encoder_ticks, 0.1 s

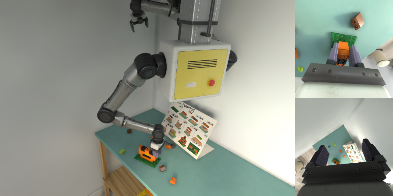R joints 125 -12 -94 55 93 -104 60, 548 118 806, 45 -27 -85, -2 -95 30, 94. L joints 25 35 -120 116 6 -74 -27, 47 144 84, 0 0 -100, -65 76 0, 31. Torso joints 597. Base. Camera -818 513 947, 85 -29 -44, -31 -95 2
3473,1907,974,2678,3106,867,2726,94,2327,2445,686,3363,2119,1201,1739,31,597,0,0,2048

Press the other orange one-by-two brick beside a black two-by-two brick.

3473,1907,974,2678,3106,867,2726,94,2325,2442,687,3352,2118,1209,1739,0,597,0,0,2048
